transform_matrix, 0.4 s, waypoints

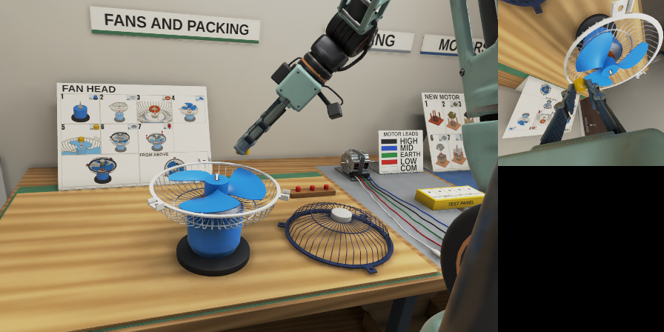R 530 173 232, 17 58 -79, -97 26 -1, 27. Base. Camera -163 246 447, 93 -11 -36, -9 -99 7
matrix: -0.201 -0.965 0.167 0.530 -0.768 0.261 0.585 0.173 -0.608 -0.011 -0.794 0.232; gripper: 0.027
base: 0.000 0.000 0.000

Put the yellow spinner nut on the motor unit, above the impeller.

matrix: -0.039 -0.999 0.029 0.466 -0.792 0.048 0.609 0.221 -0.609 0.001 -0.793 0.233; gripper: 0.000
